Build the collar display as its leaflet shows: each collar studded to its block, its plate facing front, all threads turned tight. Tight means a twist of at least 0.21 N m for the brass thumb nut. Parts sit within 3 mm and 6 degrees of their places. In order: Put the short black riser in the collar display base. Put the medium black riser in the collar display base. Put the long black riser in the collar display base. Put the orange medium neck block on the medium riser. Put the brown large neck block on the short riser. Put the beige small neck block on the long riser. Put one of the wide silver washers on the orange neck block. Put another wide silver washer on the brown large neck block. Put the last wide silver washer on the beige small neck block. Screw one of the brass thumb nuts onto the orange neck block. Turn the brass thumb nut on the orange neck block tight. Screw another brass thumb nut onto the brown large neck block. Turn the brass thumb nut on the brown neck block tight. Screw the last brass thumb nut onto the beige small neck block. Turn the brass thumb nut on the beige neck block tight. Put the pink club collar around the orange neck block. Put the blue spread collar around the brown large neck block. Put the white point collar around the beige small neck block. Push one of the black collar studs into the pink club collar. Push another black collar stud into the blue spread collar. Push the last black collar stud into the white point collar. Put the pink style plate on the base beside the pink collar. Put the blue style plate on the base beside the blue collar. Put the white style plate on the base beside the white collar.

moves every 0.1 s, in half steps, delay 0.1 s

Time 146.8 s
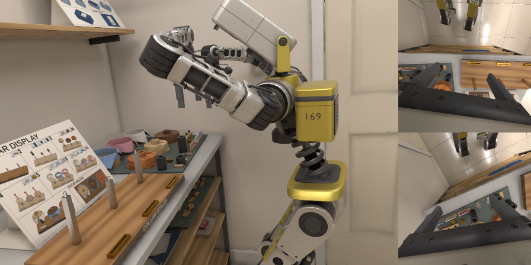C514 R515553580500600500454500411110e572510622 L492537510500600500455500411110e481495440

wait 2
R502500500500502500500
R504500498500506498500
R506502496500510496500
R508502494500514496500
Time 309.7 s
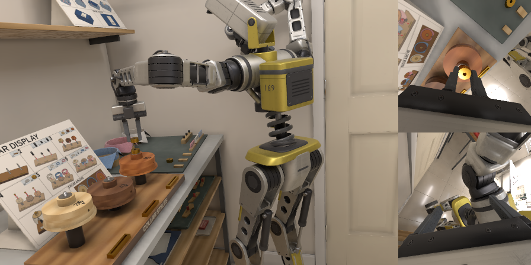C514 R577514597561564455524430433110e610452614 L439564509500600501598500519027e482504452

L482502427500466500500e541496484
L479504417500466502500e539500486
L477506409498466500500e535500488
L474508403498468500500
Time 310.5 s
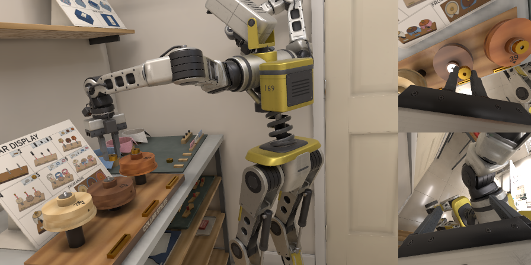C514 R577514597561564455524430433110e610452614 L429567472501600501577499564027e496503447

L495534480498494502500
L498524498
L500508502500500500500
hold
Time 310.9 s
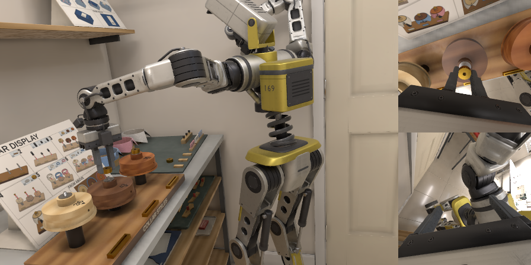C514 R577514597561564455524430433110e610452614 L427573464500600500572500570027e495504447

hold
hold
L500510500
L502520498
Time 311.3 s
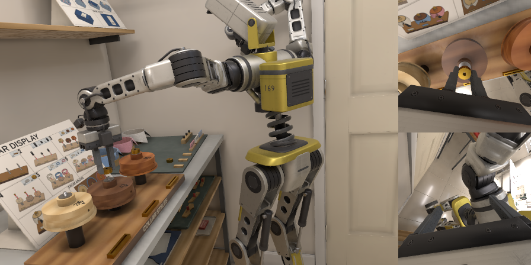C514 R577514597561564455524430433110e610452614 L427573464500600500572500570027e496504447

L502522498
L500518500
hold
L500504500
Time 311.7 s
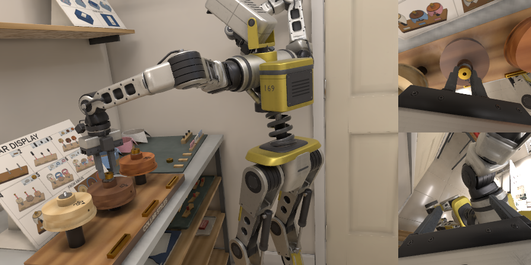C514 R577514597561564455524430433110e610452614 L427577464500600500572500569027e495505447

hold
hold
L500504500500544500500e500510498
L500504500500588500500
L500504500500604500500
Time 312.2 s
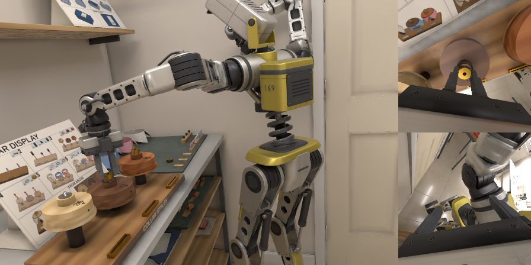C514 R577514597561564455524430433110e610452614 L427577464500600500586500552027e495506447

L500504500500606500500e500514498
L500504500500608500500
L500504500500608500500
L500504500500606500500
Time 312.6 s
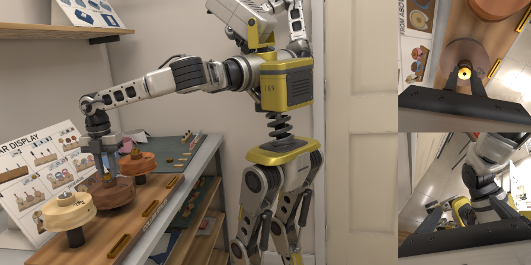C514 R577514597561564455524430433110e610452614 L427577464500600500597500475027e496508446

L500504500500606500500e502512498
L500504500500606500500
L500504500500606500500
L500504500500606500500
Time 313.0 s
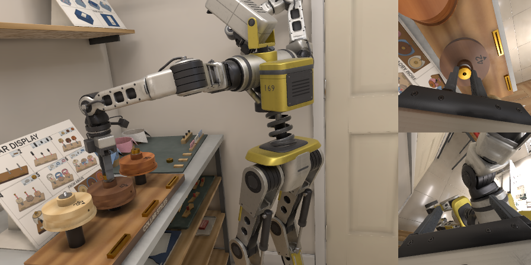C514 R577514597561564455524430433110e610452614 L427577464500600500550500413027e496510446

L500504500500608500500e502514498
L500504500500608500500
L500504500500606500500
L500504500500606500500
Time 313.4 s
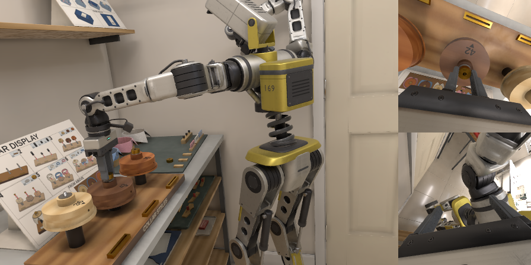C514 R577514597561564455524430433110e610452614 L427577464500600500472500404027e496512446

L500504500500606500500
L500504500500606500500e498508500
L500504500500606500500
L500504500500608500500
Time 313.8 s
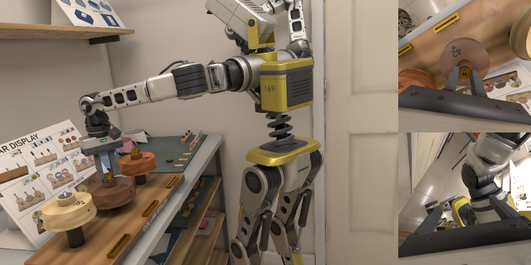C514 R577514597561564455524430433110e610452614 L427577464500600500412500452027e496512446

L500504500500608500500
L500504500500606500500e502512498
L500504500500606500500
L500504500500606500500
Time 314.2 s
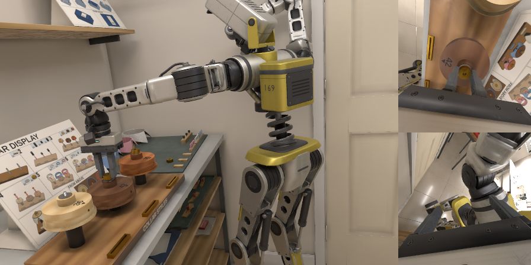C514 R577514597561565455524430433110e610452614 L427577464500600500405500530027e496513445

L500504500500606500500
L500504500500606500500e500506500
L500504500500606500500
L500504500500606500500
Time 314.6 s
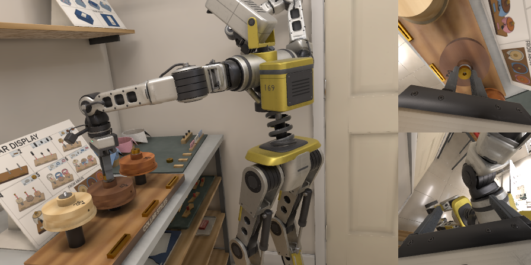C514 R577514597562564455524430433110e610452614 L427577464500600500455500589027e496514445

L500504500500598500500
L500504500500562500500
hold
L500504500500504500500
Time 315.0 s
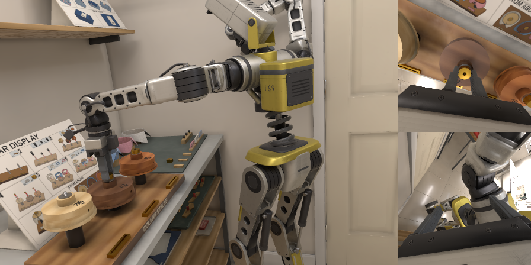C514 R577514597561564455524430433110e610452614 L427577464500600500510500599027e496514445

hold
L500504500500500500511
hold
hold
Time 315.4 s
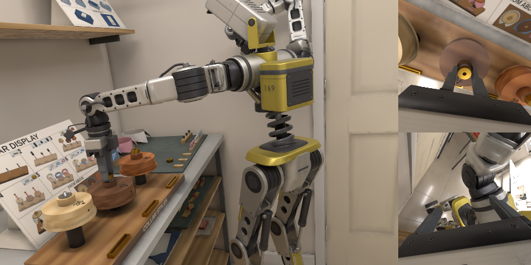C514 R577514597561564455524430433110e610452614 L427578464500600500511500599038e496514445

hold
L500500500500492500500e498506500
L500500500500454500500e498506500
L500500500500412500500
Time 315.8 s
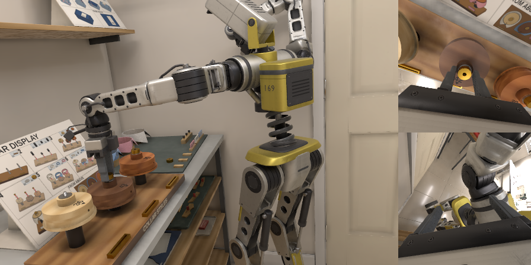C514 R577514597561564455524430433110e610452614 L427578464500600500504500600038e496514445

L500500500500394500500
L500500500500392500500e500498500
L500500500500390500500
L500500500500390500500
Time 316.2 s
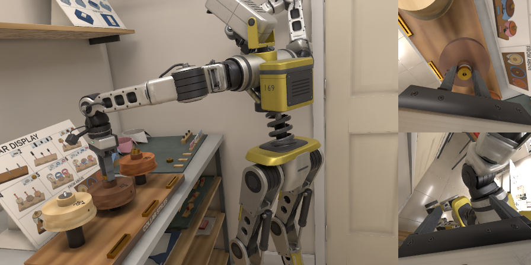C514 R577514597561564455524430433110e610452614 L427578464500600500432500573038e496514445

L500500500500390500500e500498500
L500498500500390500500
L500498500500390500500
L500500500500390500500e500498500
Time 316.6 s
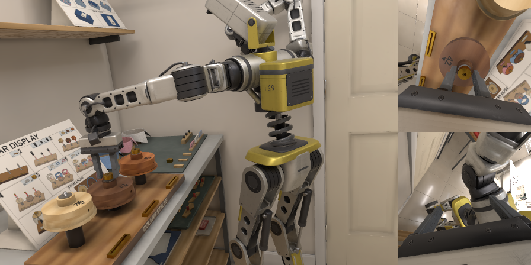C514 R577514597562564455524430433110e610452614 L427578464500600500400500498038e496513445

L500500500500390500500
L500500500500390500500
L500500500500392500500e500500500
L500500500500392500500
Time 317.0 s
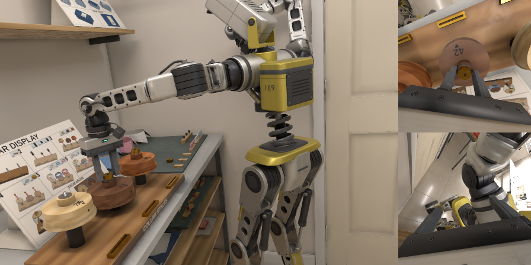C514 R577514597561564455524430433110e610452614 L427578464500600500434500425038e496512446

L500500500500390500500
L500500500500390500500
L500500500500390500500
L500500500500390500500e500498500
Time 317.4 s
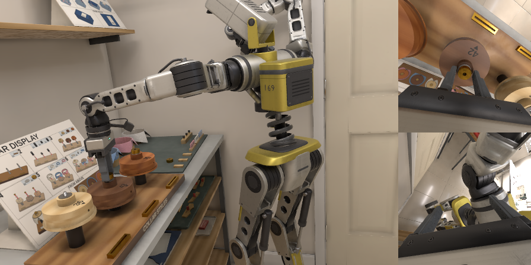C514 R577514597562564455524430433110e610452614 L427578464500600500511500401038e496511446

L500500500500390500500
L500500500500390500500
L500500500500390500500
L500500500500390500500e502498500
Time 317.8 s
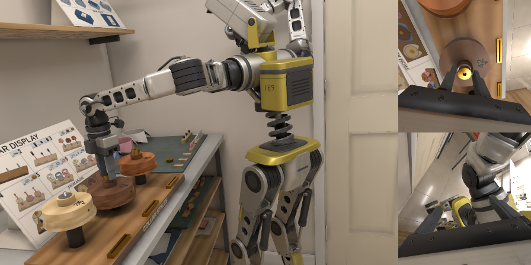C514 R577514597561564455524430433110e610452614 L427578464500600500581499442038e495509446

L500500500500392500500
L500500500500392502500
L500500500500390502500
L500500500500390500500e498492502
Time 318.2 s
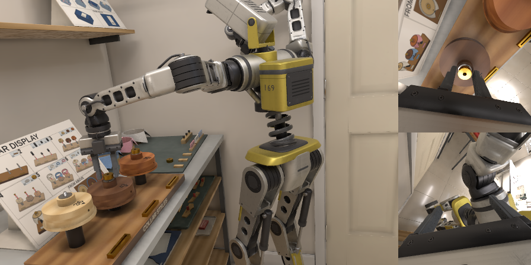C514 R577514597562564455524430433110e610452614 L427578464500600500598500521038e495508446

L500500500500390500500
L500500500500398500500
L500498500500436500500
Le502506498
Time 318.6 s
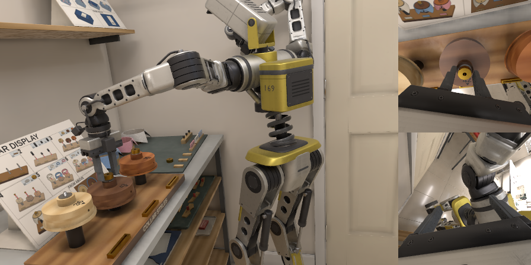C514 R577514597562564455524430433110e610452614 L427578464500600500556500583038e495505447

L500500500
L500502500500500500462
hold
hold
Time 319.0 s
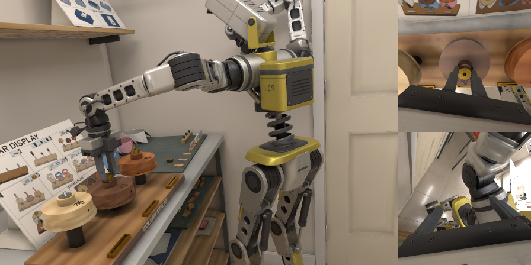C514 R577514597561564455524430433110e610452614 L427578464500600500552500585027e495506447

hold
L500500500500508500500
L500500500500546500500
L500500500500588500500
L500500500500606500500
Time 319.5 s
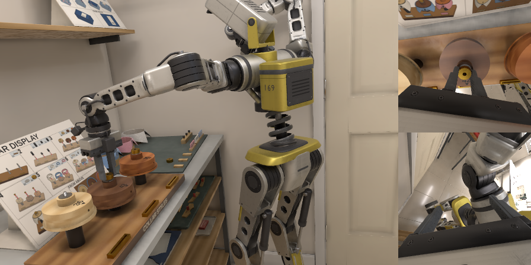C514 R577514597561564455524430433110e610452614 L427578464500600500564500576027e495506447

L500500500500610500500e502512498
L500500500500610500500
L500500500500610500500
L500500500500610500500
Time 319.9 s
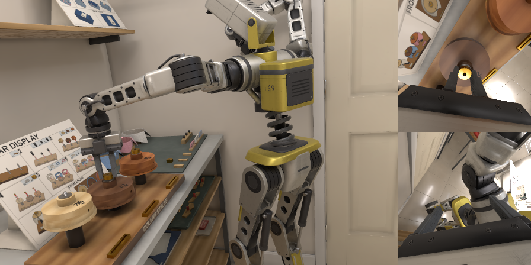C514 R577514597562564455524430433110e610452614 L427578464500600500600500505027e495508446

L500500500500610500500e502512498
L500500500500610500500
L500500500500612500500
L500500500500612500500
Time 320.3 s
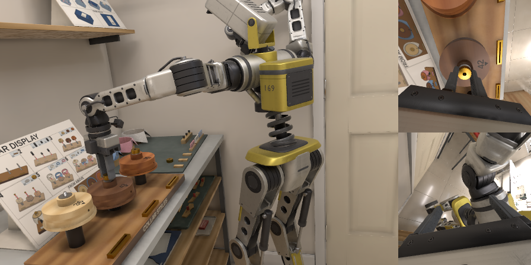C514 R577514597561564455524430433110e610452614 L427578464500600500571500429027e496510446

L500500500500610500500e502512498
L500500500500610500500
L500500500500610500500
L500500500500610500500
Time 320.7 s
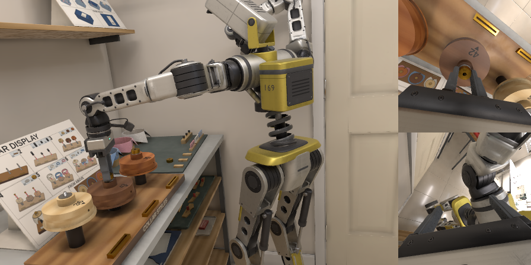C514 R577514597561565455524430433110e610452614 L427578464500600500494500400027e496511446

L500500500500610500500e498506500
L500500500500610500500
L500500500500610500500
L500500500500610500500e498506500
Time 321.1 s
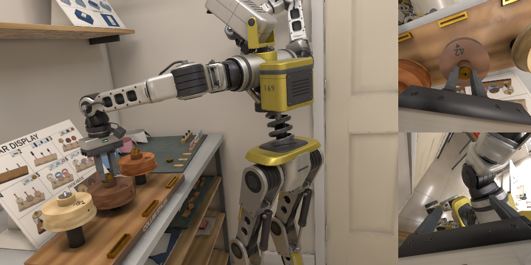C514 R577514597562564455524430433110e610452614 L427578464500600500422500437027e496512445

L500500500500610500500
L500500500500610500500
L500500500500610500500e498506500
L500500500500610500500
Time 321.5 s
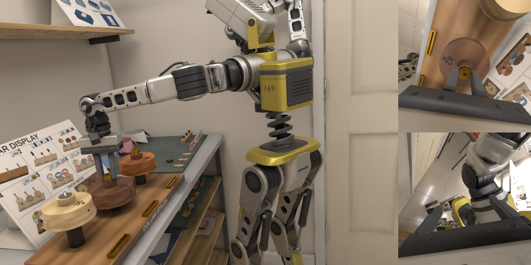C514 R577514597562564455524430433110e610452614 L427578464500600500401500516027e496513445

L500500500500610500500
L500500500500610500500e498504500
L500500500500610500500
L500500500500610500500e498506500
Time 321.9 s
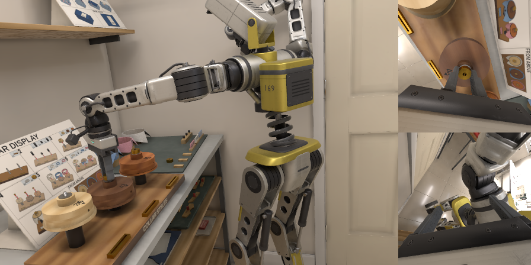C514 R577514597561564455524430433110e610452614 L427578464500600500445500584027e496514445

L500500500500604500500
L500500500500564500500
L500500500500522500500
hold
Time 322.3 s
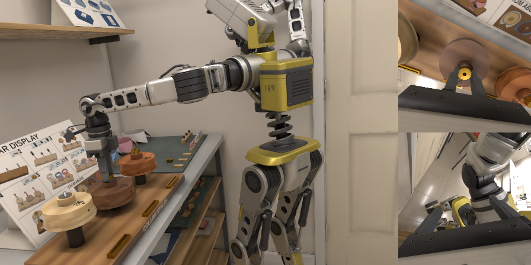C514 R577514597561564455524430433110e610452614 L427578464500600500511500599027e496514445

hold
L500500500500500500511
hold
hold
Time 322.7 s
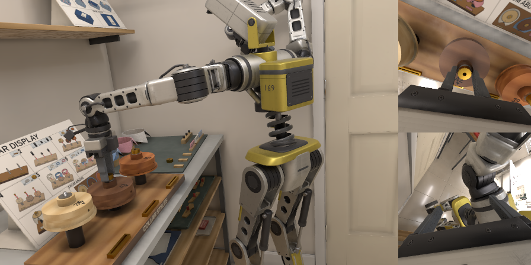C514 R577514597561564455524430433110e610452614 L427578464500600500513500599038e496514445

hold
L500500500500492500500
L500500500500454500500
L500500500500412500500e500500500
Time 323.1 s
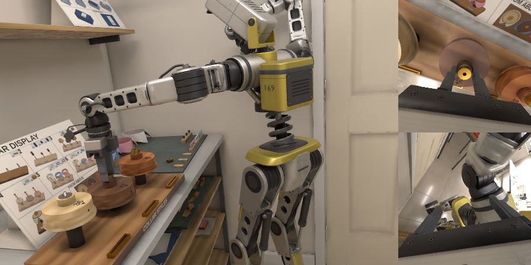C514 R577514597561564455524430433110e610452614 L427578464500600500506500600038e496514445

L500500500500394500500
L500500500500390500500e500500500
L500500500500390500500
L500500500500390500500
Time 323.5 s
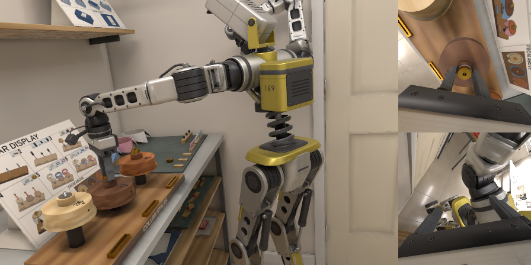C514 R577514597561564455524430433110e610452614 L427578464500600500433500574038e496514445

L500500500500390500500e500500500
L500500500500390500500
L500500500500390500500
L500500500500390500500e500498500
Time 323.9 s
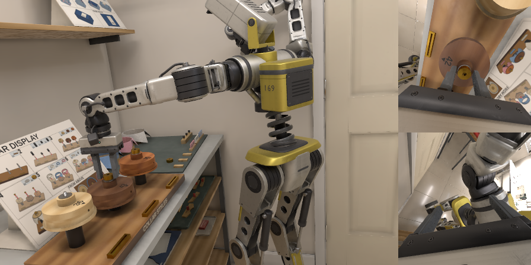C514 R577514597561564455524430433110e610452614 L427578464500600500400500500038e496513445

L500500500500390500500
L500500500500390498500
L500500500500390498500
L500500500500388500500e500498500
